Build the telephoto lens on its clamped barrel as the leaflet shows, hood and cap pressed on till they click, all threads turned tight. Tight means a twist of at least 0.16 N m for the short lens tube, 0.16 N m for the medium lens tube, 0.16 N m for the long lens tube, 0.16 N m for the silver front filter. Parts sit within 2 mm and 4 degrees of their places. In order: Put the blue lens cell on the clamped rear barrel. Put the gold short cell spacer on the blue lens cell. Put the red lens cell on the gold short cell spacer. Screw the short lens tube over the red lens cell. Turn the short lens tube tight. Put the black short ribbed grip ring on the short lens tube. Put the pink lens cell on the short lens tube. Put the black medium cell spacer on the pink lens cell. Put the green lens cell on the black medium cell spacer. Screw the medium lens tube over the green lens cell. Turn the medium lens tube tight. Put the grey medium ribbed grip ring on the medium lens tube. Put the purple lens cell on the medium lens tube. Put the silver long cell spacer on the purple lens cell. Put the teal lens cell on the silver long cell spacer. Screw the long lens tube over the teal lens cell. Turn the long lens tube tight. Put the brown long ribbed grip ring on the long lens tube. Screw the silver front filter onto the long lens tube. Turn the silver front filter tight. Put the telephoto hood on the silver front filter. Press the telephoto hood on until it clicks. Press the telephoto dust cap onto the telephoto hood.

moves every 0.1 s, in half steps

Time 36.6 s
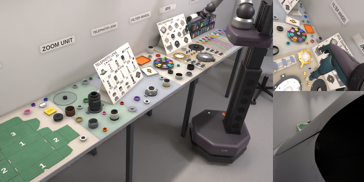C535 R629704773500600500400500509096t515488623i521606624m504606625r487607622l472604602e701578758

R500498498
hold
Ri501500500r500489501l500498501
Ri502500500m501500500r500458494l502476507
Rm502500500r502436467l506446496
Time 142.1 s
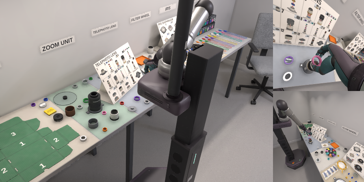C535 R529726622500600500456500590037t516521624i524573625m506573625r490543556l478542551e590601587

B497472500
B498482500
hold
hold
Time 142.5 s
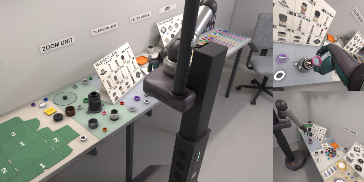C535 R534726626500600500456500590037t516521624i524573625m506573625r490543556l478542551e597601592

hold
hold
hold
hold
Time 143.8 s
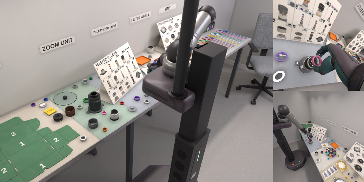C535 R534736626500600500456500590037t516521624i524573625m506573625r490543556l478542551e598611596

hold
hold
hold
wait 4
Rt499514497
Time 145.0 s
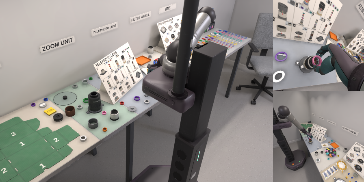C535 R534738626500600500456500590037t514521624i524573625m506574625r490543556l478542551e598613596

R498526498e514536501
R500520498e510530501
R500514498t502514498e506522500
R500508498
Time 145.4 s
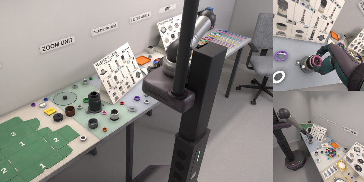C535 R534742626499600500456500590037t514521624i524573625m506573625r490543556l478542551e600618596

hold
hold
R500498498
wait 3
R500502498500502500500t501513498m500494499
R500502498500504500500t500506499i500497499m500497499
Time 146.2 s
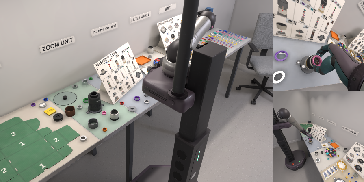C535 R534742626499600500456500590037t515521625i524573625m506573625r490543556l478542551e600618596

R500500498t500499500i500501500m500501500
R500494498t500497500i500503500m500503500
R500476500t500496500i500505500m500504500
R506460508t500491500i500509500m500508500r500499502l500499501
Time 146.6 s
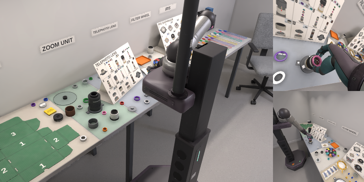C535 R534741626499600500457500590043t515518625i524575625m506576625r490543556l478542551e599618596

R526456543502512500500t500493500i500506500m500506500r500498506l501498505
R552464581500524500500t500496500r500499505l500499503e490454491
R572488616500536500500r500499503l501498506e486476501
R581510633500542500500r500500502e479498513
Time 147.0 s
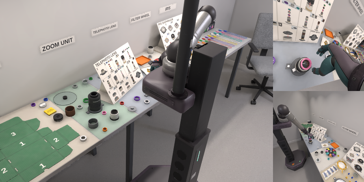C535 R540736637499600500467500594055t515512625i524581625m506582625r490541561l478540555e598610595

R585526639500546498500r500500502e469518524
R587534639500546498500r500500502l500500502e460530532
R587536639500546498500r500500502e444532539
R587536639500546498500r500500502l500500501
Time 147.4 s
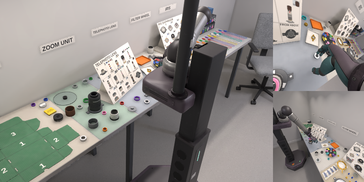C535 R554741660499600499492501600055t514512625i524581625m506582625r490541564l479539559e592614600

R587536639502548498500r500500502
R583536635502546498500
R570528616502534498500r500499501
R553520591502522498500
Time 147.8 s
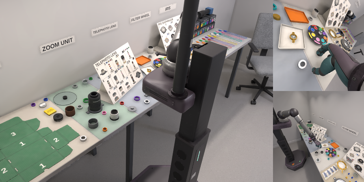C535 R568748682500600499517501598055t514512625i524581625m506582625r490541565l479539559e574621608

R542514572502512498500
R539512564502508498500
R533514562
R525518555
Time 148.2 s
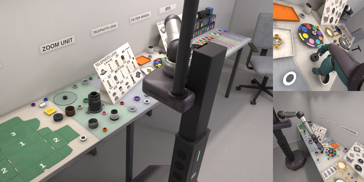C535 R575751693500600499523501597055t514512625i524581625m506582625r490540566l479539559e553632612

R516520539
R511518521502500500500
R506512508
hold
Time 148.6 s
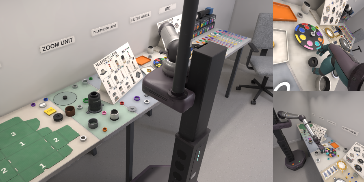C535 R577754699500600500523500597055t514512625i524581625m506582625r490540566l479539559e549642612

hold
hold
hold
R498522496
R498544496
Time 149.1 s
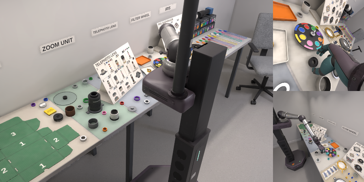C535 R578755699500600500524500597055t514512625i524581625m506582625r490540566l479539559e549643611

R498548496
R498536498
hold
hold
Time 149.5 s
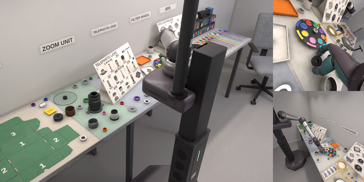C535 R577762699500600500524500597055t514512625i524581625m506582625r490540566l479539559e549651610

R500500498
hold
hold
R500498496
hold
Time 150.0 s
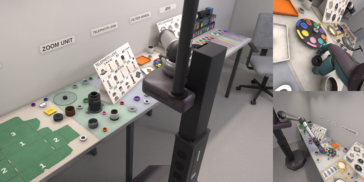C535 R577762699500600500524500597055t514512625i524581625m506582625r490540566l479539559e549652610

hold
hold
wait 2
R500496496
hold
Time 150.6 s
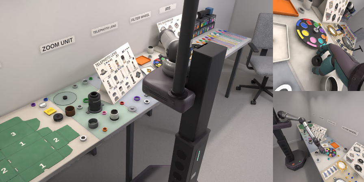C535 R577762699500600500524500597055t514512625i524581625m506582625r490540566l479539559e549651610

hold
hold
Rt501506500i500494500m500494500
Rt501512500i500488500m500488500
Ri500488500m500488500
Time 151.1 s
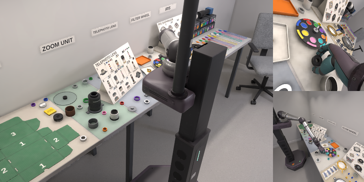C535 R577762699500600500524500597045t515516625i524576625m506577625r490540566l479539559e549651610

Rt500511500i500488500m500488500
Rt500502499i499499499m500500499
Rt500509498i499498499m500499498r500500498l500500499
Rt501515497i498497499m500497498r500500497l501500497
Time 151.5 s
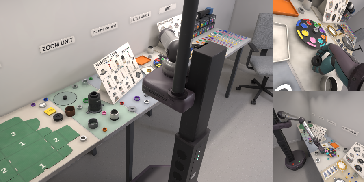C535 R577762699500600500524500597039t515519625i524572625m506573625r490540565l479539559e549651610

Rt501515497i499494499m500495498
R500494498t501515497i499491498m500492498r500500497
R498476494r500500497l501501497
R495458488
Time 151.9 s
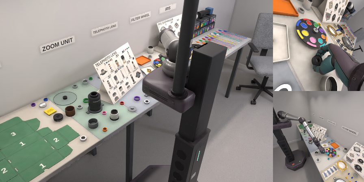C535 R577761699500600500524500597037t515521624i524572625m506573625r490540562l479539556e549650611

R486450471r500500497
R479458453500502500500i499492499r500500497l500500498
R469468440498504500500
R463470436e593410493
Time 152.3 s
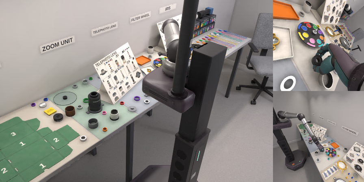C535 R575755693500600500525500597037t515521624i524572625m506572625r491540558l479540553e555635612

R450464419498506500500t502514497r499501498l500501499e603412484
R433454396500512500500e591408477
R416444377502516500500
R409440365502518502500r500502499l500501499
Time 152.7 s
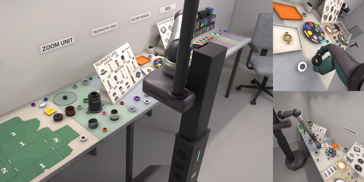C535 R566749678501600500531500595037t516520624i524572626m506572625r490541557l479541552e570620609

R409442361500520502500
R414446357500520502500e483428483
R416448357498522500500e473436485
R418448355498522500500
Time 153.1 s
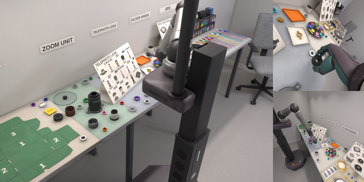C535 R551739656500600501541499591037t516520624i524572626m506572625r490542556l478542551e569607606

R418452357498522500500
R421460360498522500500
R432476380498520500500e452488501
R449494405498516500500
